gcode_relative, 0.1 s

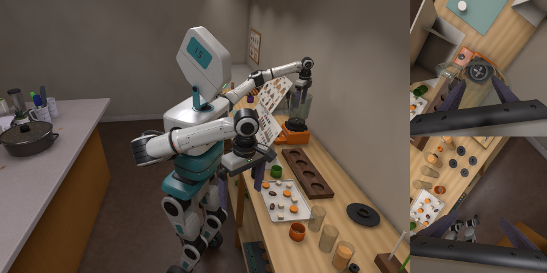R 430 -359 362, 0 0 -100, -42 -91 0, 128. L 373 660 267, 0 0 -100, 20 98 0, 76. Base. Camera 651 -913 932, -46 73 -51, 85 52 -2

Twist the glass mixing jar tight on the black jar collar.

T2 G91 G1 X-0.1 Y0.2 Z-0.5 A0.0 B0.0 C11.3 S76.5
